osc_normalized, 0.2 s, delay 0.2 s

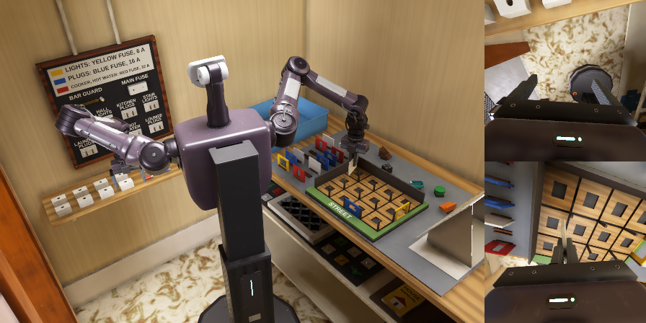R 190 -599 151, -1 2 -100, -80 -59 0, 5. L 443 351 151, 0 0 -100, 0 -100 0, 110. Base. Camera -1098 226 1189, 80 -20 -56, -30 -95 -8

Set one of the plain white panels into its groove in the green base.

[-0.190, -0.048, 0.006, 0.039, 0.014, -0.180, 1.00, 0.000, 0.000, 0.000, 0.000, 0.000, 0.000, -1.00, 0.000, 0.000, 0.000]
